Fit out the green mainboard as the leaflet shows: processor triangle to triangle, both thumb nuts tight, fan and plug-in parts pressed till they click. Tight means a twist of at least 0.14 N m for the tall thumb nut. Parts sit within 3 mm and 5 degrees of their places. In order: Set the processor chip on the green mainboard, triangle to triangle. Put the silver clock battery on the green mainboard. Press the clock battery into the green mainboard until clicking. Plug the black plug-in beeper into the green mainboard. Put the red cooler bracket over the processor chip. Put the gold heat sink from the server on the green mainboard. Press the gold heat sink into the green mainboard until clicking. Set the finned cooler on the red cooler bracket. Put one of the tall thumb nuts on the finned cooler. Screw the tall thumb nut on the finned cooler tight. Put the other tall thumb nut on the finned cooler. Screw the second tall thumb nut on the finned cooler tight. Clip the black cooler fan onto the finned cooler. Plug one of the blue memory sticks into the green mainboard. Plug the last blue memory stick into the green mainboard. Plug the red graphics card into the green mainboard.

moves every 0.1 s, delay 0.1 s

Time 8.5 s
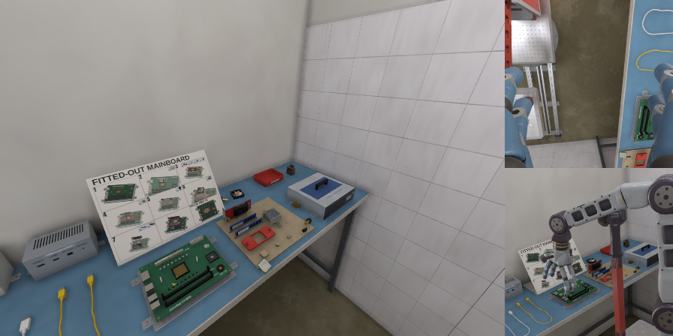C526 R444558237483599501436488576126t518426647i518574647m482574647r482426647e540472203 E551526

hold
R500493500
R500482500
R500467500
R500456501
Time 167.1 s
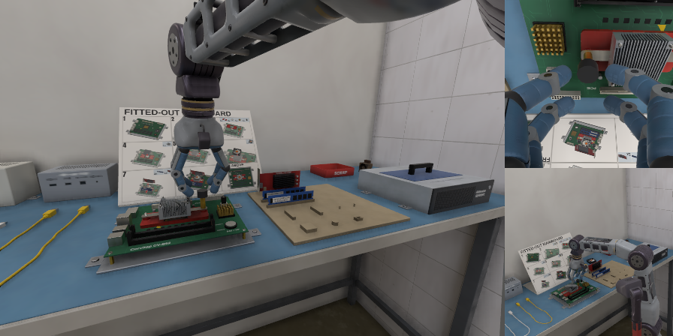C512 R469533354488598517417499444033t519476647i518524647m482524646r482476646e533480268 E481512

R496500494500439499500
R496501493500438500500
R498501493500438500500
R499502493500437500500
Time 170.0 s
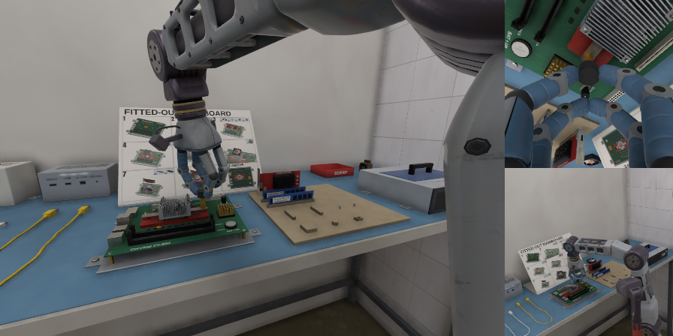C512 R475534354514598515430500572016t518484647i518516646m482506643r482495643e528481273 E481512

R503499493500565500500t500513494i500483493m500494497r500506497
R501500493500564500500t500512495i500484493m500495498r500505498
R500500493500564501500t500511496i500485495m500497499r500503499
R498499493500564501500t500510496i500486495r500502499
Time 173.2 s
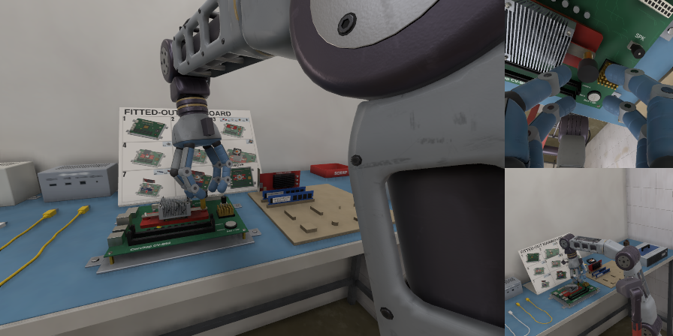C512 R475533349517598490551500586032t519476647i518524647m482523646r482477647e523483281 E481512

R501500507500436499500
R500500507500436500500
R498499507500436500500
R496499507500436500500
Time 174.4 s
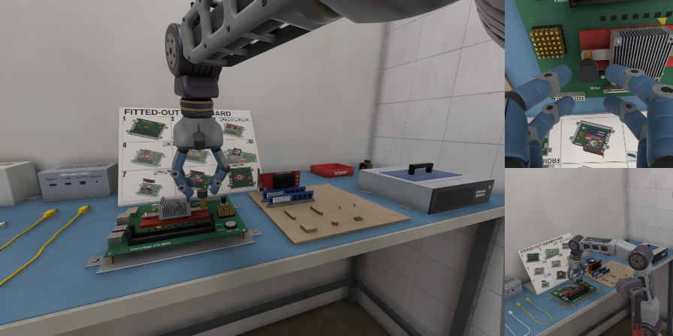C512 R470533355490598518413500451032t519476647i518524647m482524646r482476647e533480268 E481512

R496500494499438500500
R496500494500438500500
R498501493500438500500
R499502493500437500500
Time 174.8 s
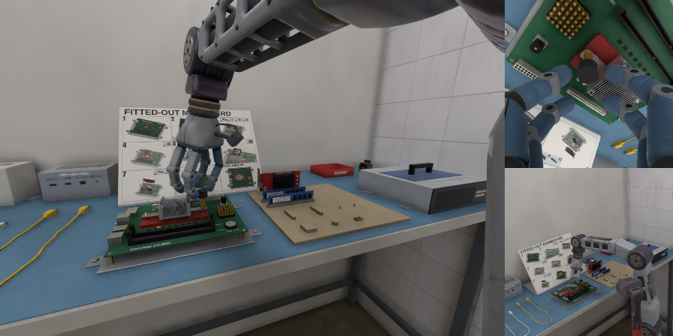C512 R468532352480598504479500402032t519476647i518524647m482524646r482476647e532480270 E481512

R500503495500453500500
R500502497500477500500
R500500499
R500500500
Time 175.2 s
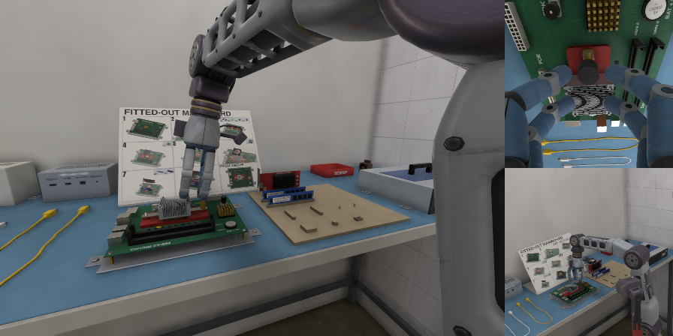C512 R468533350480598494531500405032t519476647i518524647m482524646r482476647e531481273 E481512

hold
Rt500503500i500497500m500498500r500502500
Rt500506500i500495500m500495500r500505500
R500500500500501500500i500495500
Rt500506500i500495500m500495500r500505500
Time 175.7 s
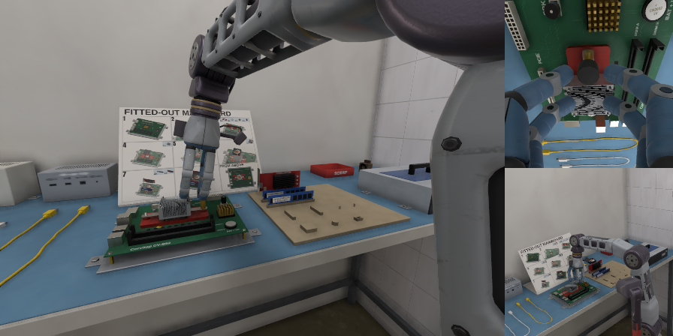C512 R468533350480598494531500405025t519480647i518521647m482521646r482479647e531481273 E481512

R500500500500501500500t500506500i500495500m500495500r500505500
R500500500500501500500t500501500i500495500m500495500r500505500
R500500501500508500500i500499500m500495500r500505500
R500501503500530500500m500495500r500505500
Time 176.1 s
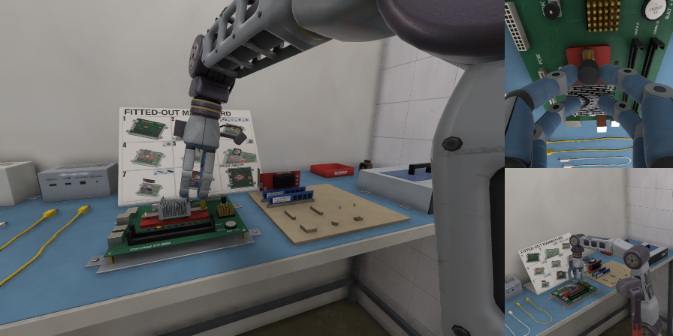C512 R468533350480598494529500404019t519482648i518518647m482515646r482484647e531481273 E481512

R500501506500551500500m500495500r500505500
R501500507500561500500m500495500r500505500
R503500507500561500500m500495500r500505500
R504499506501561500500m500495500r500505500
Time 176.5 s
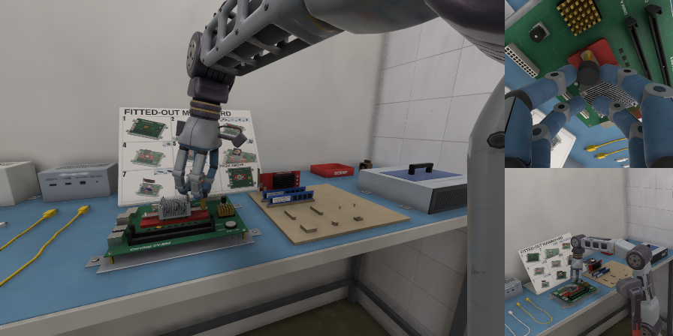C512 R468534352481598507463500407020t519482647i518518647m482510647r482490647e533480269 E481512

R505500505501561500500m500495500r500505500
R505500504501561501500t500515494i500480492m500483491r500517491
R506500503500561501500t500527486i500463479m500467477r500533477
R507500501500562501500t500536478i500452465m500457462r500543462
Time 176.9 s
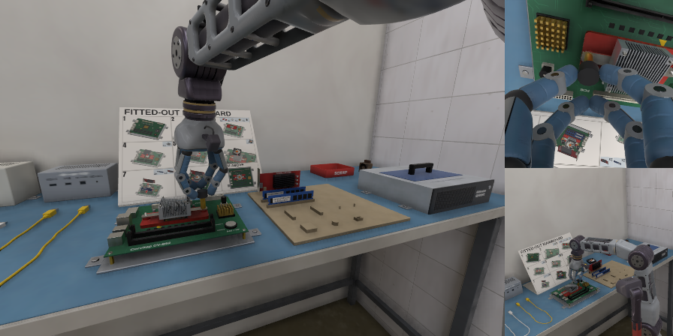C512 R470534355493598520406500465016t519484647i518516647m482505646r482495646e533480268 E481512

R507499500500562500500t500535478i500454466m500459464
R507499498500562500500i500453466m500459465r500542464
R506499497500563500500
R505499495500564501500t500534479
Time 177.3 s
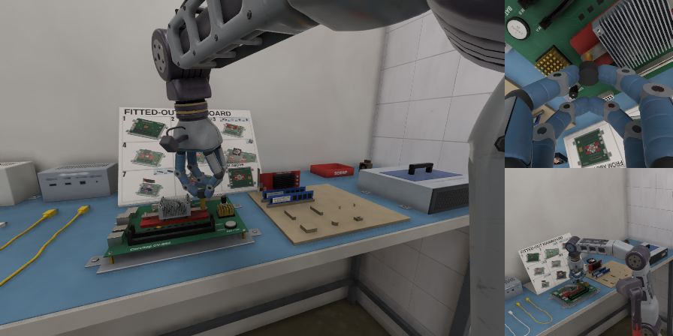C512 R474534354510598518412500548014t519485646i518515646m482504645r482495645e529481272 E481512

R504498494500565500500
R503499493500565500500
R502499493500563500500
R501499495500544501500
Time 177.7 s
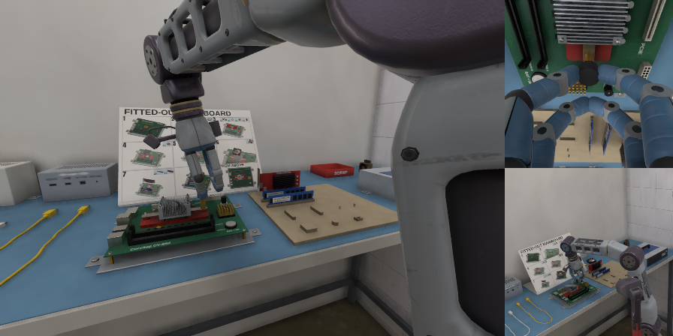C512 R476534351521598504482500598014t519485646i518515646m482504645r482495645e524482278 E481512

R500498498500520500500
R500498500500505500500
hold
hold
